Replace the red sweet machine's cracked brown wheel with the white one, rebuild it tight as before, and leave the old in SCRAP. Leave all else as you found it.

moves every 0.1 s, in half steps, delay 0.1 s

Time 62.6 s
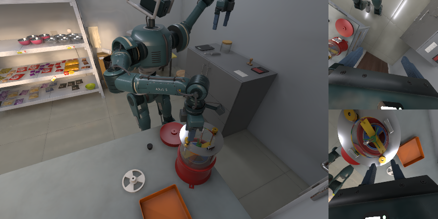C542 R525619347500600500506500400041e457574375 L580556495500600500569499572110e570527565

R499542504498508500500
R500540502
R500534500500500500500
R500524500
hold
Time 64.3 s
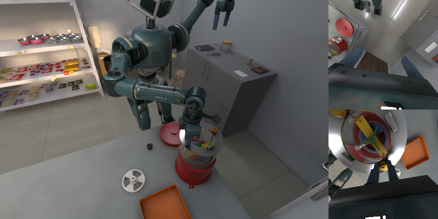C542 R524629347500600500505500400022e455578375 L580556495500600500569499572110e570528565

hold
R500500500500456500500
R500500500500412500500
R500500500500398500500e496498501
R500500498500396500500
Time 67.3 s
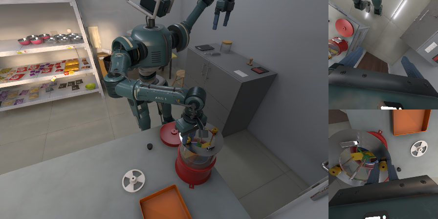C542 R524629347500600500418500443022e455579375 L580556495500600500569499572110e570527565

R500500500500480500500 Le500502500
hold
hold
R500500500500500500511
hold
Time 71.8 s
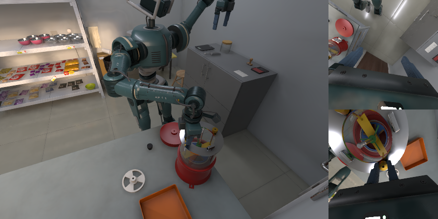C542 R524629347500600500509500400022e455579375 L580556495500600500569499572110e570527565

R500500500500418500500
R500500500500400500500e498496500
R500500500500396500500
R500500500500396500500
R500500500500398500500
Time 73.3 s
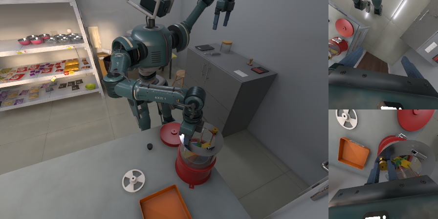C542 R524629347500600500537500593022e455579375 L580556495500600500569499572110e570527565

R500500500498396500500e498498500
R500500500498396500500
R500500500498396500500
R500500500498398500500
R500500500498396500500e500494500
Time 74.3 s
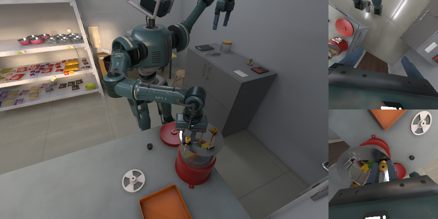C542 R524629347500600500400500498022e455579375 L580556495500600500569499572110e570527565

R500500500500398500500
R500500500500404500500
R500500500500440500500
hold
hold
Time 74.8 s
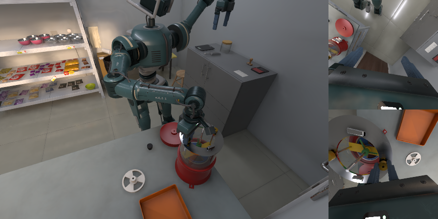C542 R524629347500600500435500424022e455580375 L580556495500600500569499572110e570527565

hold
R500500500500500500511
hold
hold
hold
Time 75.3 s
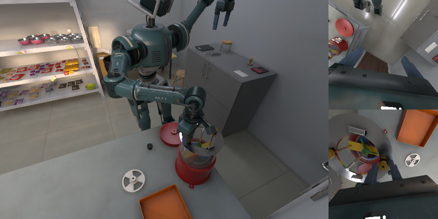C542 R524629347500600500436500423033e455580375 L580556495500600500569499572110e570527565

R500500500500524500500
R500500500500566500500e500496500
R500500500500592500500
R500500500500600498500
R500502500500604500500e498496502
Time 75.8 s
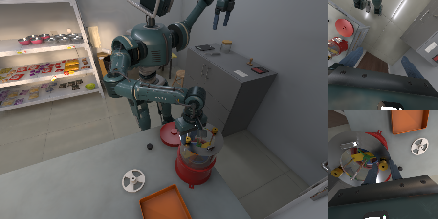C542 R524629347500600500406500465033e455579375 L580556495500600500569499572110e570527565

R500500500500604500500 Le498506498
R500498500500604500500
R500498500500604500500
R498502500502602500500
R500500500500602500500
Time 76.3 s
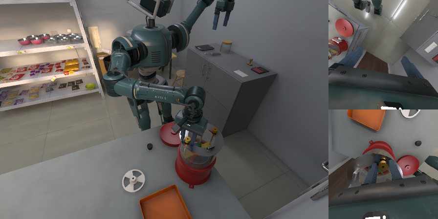C542 R524629347500600500419500559033e455578375 L580556496500600500569499572110e570527565

R500500500500602500500
R500500500500604500500
R500500500500604500500e502498500
R500500500500602500500
R500500500500602498500
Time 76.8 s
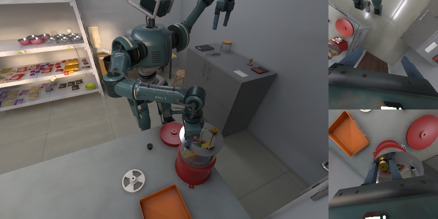C542 R524629347500600499504501600033e455579375 L580556495500600500569499572110e570527565

R500502500502604500500e502500500
R500500500502604500500
R500500500500602500500
R500500500500602500500e498496502
R500500500500602500500
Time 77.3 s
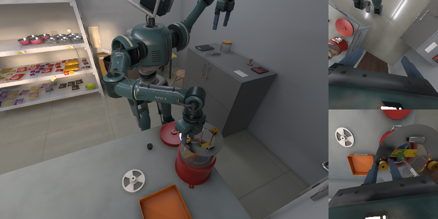C542 R524629347500600500585500552033e455579375 L580556495500600500569499572110e570527565

R500498500500604500500
R500498500500602498500
R500502500500602500500e498496500
R500500500500602500500
R500500500500604500500
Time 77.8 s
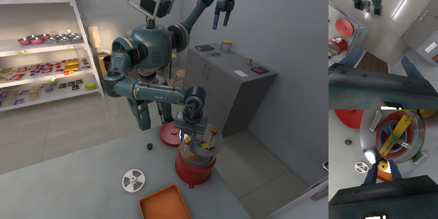C542 R524629347500600500591500458033e455579375 L580556495501600500569499572110e570528565

R500502500500604500500
R500500500500604498500e496494501
R500500500500604498500
R500498500502580500500
R500498500500536500500
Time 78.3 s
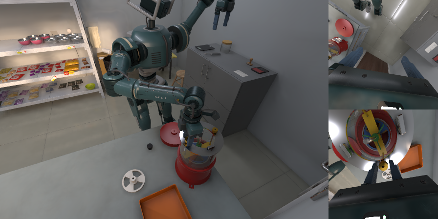C542 R524629347500600500518500402033e454578375 L580556495500600500569500572110e570528565

R500500500500508500500
hold
R500500500500500500467
hold
hold
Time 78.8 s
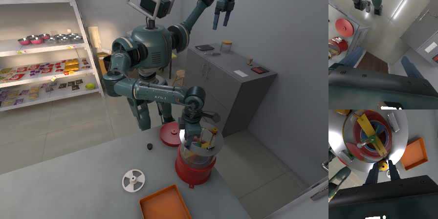C542 R524629347500600500509500400024e455578375 L580556495500600500569499572110e570528565

hold
R500500500500476500500
R500500500500434500500
R500500500500406500500
R500500500500398500500e500496500
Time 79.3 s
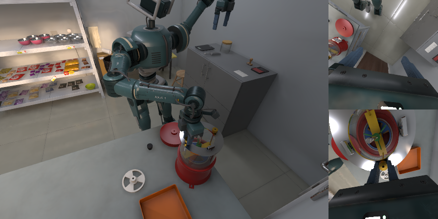C542 R524629347500600500541500409022e455579375 L580556495500600500569499572110e570528565

R500500500500398500500
R500500500498398500500
R500500500498398500500
R500500500498396500500e498496500
R500500500498396500500
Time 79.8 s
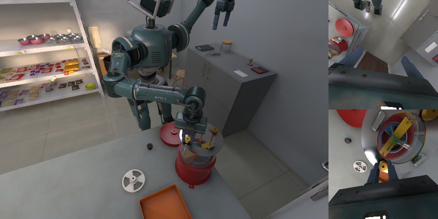C542 R524629347500600500598500482022e455579375 L580556495500600500569499572110e570527565

R500500500498398500500
R500500500498396500500
R500500500498396500500
R500500500498398500500e498496500
R500500500498398500500
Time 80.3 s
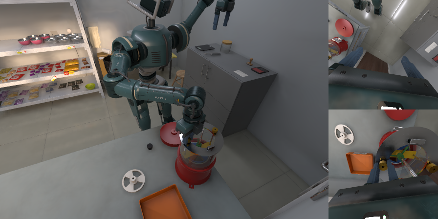C542 R524629347500600500569500572022e455579375 L580556495500600500569499572110e570527565

R500500500498396500500
R500500500498396500500
R500500500498396500500e498496500
R500500500498398500500
R500500500498396500500
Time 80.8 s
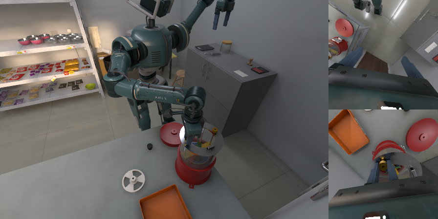C542 R524629347500600500479500598022e455579375 L580556495500600500569499572110e570527565

R500500500500396500500
R500500500500396500500e500498500
R500500500498398498500
R500500500500398498500
R500500500500396500500
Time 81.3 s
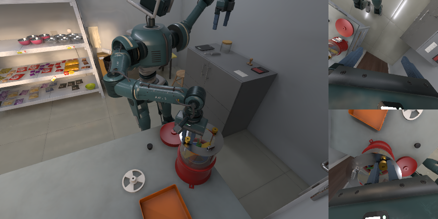C542 R524629347500600500407500537022e455579375 L580556495500600500569499572110e570527565

R500500500498396500500e500498500
R500500500500398500500
R500500500500398500500
R500500500500396498500e496494501
R500500500500420500500
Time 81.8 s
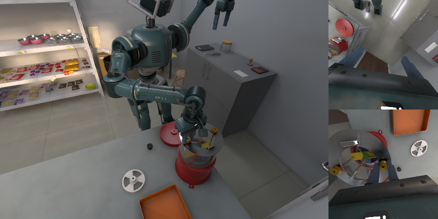C542 R524629347500600500418500443022e455579375 L580556495500600500569499572110e570527565

R500500500500462500500
hold
hold
hold
R500500500500500500511
hold
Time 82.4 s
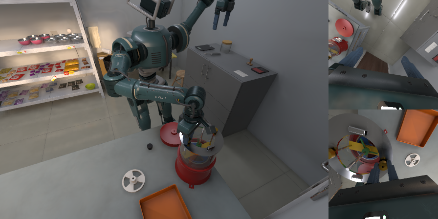C542 R524629347500600500436500423022e455579375 L580556495500600500569499572110e570528564

hold
hold
R500500500500524500500
R500500500500566500500
R500500500500594500500
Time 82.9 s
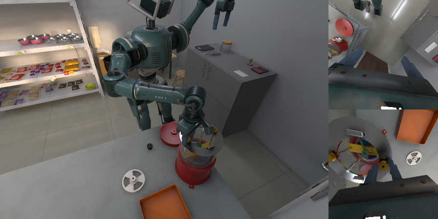C542 R524629347500600500426500433033e455579375 L580556495500600500569499572110e570528564

R500500500500602500500e500498500
R500500500500604500500
R500500500500602500500
R500502500500602500500e500498500
R500500500500602500500
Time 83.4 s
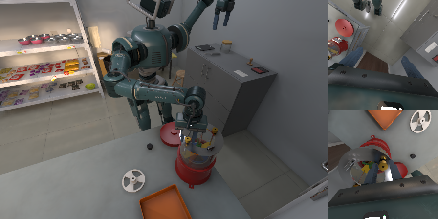C542 R524629347500600500403500523033e455579375 L580556495500600500569499572110e570528565

R500500500500604498500
R500500500500604500500e496496503
R500500500500604500500
R500498500500602500500
R500498500502602500500
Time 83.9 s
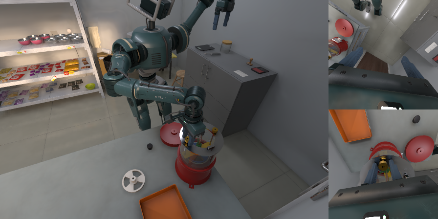C542 R524629347500600499465501594033e455578375 L580556495500600500569499572110e569529564

R498502500502604500500e498494500
R500502500500604500500
R500500500500604500500
R500500500500602500500
R500500500500604500500
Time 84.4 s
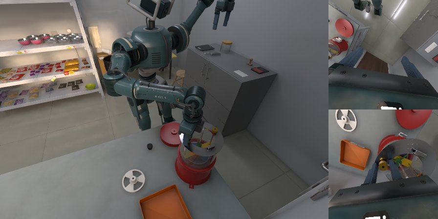C542 R524629347500600500559500581033e455578375 L580556495500600500569499572110e570528564

R500500500500604500500e502498500
R500500500500602500500
R500500500500602498500e496492501
R500500500500602498500
R500498500502604500500
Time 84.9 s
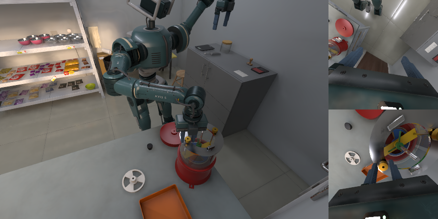C542 R524629347500600499600500497033e455577375 L580556495500600500569499572110e570528564

R500500500502604500500
R500502500500604500500
R500500500500602500500e498494500
R500500500500602500500
R500500500500604500500
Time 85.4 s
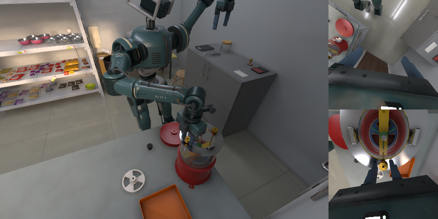C542 R524629347500600500553500415033e455577375 L580556495500600500569499572110e570528564

R500500500500580500500
R500500500500538500500
R500500500500510500500
hold
R500500500500500500467
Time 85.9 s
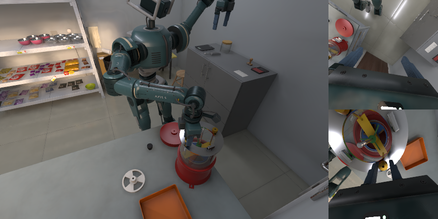C542 R524629347500600500509500400033e455577375 L580556495500600500569499572110e570528565

hold
hold
hold
hold
hold
R500500500500476500500
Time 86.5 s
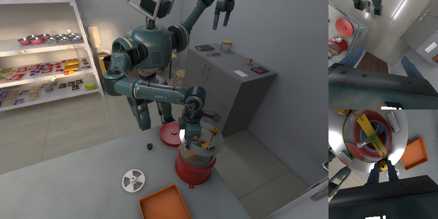C542 R524629347500600500509500400022e455577375 L580556495500600500569499572110e570528565

R500500500500434500500e500498500
R500500500500406500500
R500500500500398500500
R500500500500398500500e500500500
R500500500500398500500
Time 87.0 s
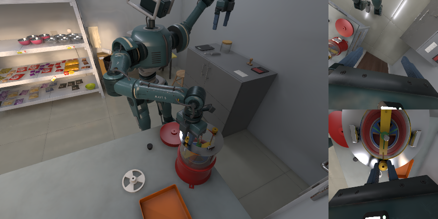C542 R524629347500600500572500431022e455578375 L580556495500600500569499572110e570528565

R500500500500396500500
R500500500500396500500e496498503
R500500500500396500500
R500500500500398500500
R500500500500396500500
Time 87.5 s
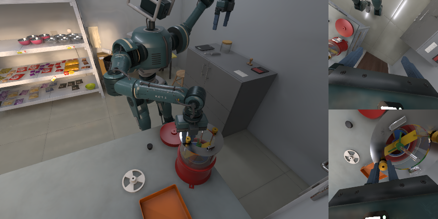C542 R524629347500600500598500521022e455578375 L580556496500600500569499572110e569529564

R500500500500396500500e496496501
R500500500500398500500
R500500500500398500500
R500500500500396500500
R498500500500396500500e496498501
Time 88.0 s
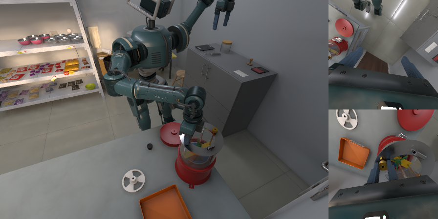C542 R524629347500600500537500593022e455578375 L580556495500600500569499572110e570528565

R498500500500396500500
R500500500500398500500
R500500500500398500500
R500500500500396500500e500500500
R500500500500396500500
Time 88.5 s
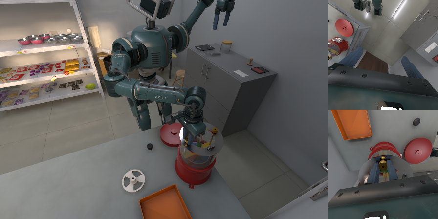C542 R524629347500600500443500582022e455579375 L580556495500600500569499572110e570528564

R500500500500398498500
R500500500500396500500e498500500
R500500500500396500500
R500500500500398498500
R500500500500398500500e500500500
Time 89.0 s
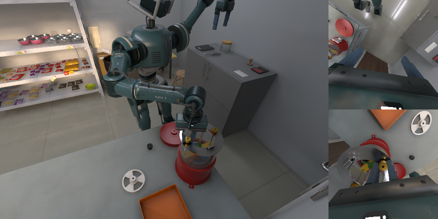C542 R524629347500600500400500498022e455579375 L580556495500600500569499572110e570528565

R500500500500396500500
R500500500500396498500
R500500500500420500500
R500500500500462500500e498494502
hold
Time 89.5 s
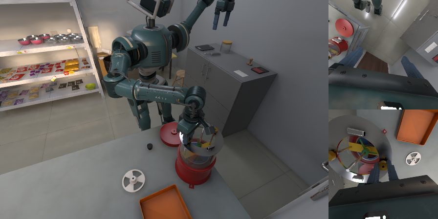C542 R524629347500600500435500424022e455579375 L580556495500600500569499572110e570527565

hold
hold
R500500500500500500511
hold
hold
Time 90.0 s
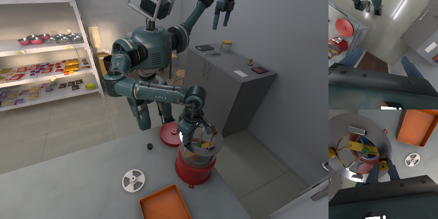C542 R524629347500600500436500423031e455578375 L580556495500600500569499572110e569529564

hold
R500500500500524500500
R500500500500566500500
R500500500500594500500
R500500500500602500500e500496500
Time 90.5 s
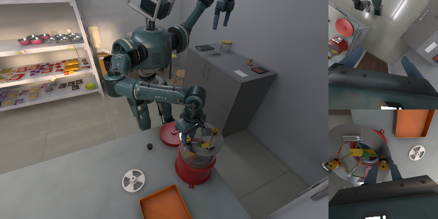C542 R524629347500600500414500448033e455579375 L580556495500600500569499572110e569529564

R500500500500602500500
R500500500500602498500
R500500500500604500500
R500500498500602500500e504494499
R500500500500602500500
